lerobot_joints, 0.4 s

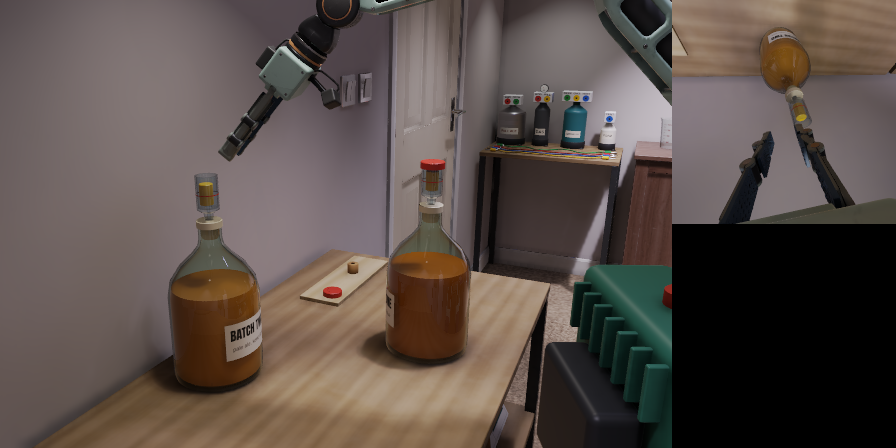R joints -12 36 10 69 -5 36 -2, 749 256 409, 59 25 -77, -40 92 -1, 38. Torso joints 392. Base. Camera 47 1016 579, 53 -80 -29, -83 -55 -1
{"j1.pos": -12.5, "j2.pos": 35.9, "j3.pos": 10.3, "j4.pos": 69.0, "j5.pos": -5.4, "j6.pos": 36.0, "j7.pos": -2.1, "grip.pos": 28, "t1.pos": 392.1, "forward.pos": 0.0, "left.pos": 0.0, "turn_left.pos": 0.0}

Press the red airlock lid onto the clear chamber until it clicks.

{"j1.pos": 0.1, "j2.pos": 35.2, "j3.pos": 15.7, "j4.pos": 77.7, "j5.pos": -0.8, "j6.pos": 31.3, "j7.pos": -14.5, "grip.pos": 46, "t1.pos": 392.0, "forward.pos": 0.0, "left.pos": -0.1, "turn_left.pos": 0.0}
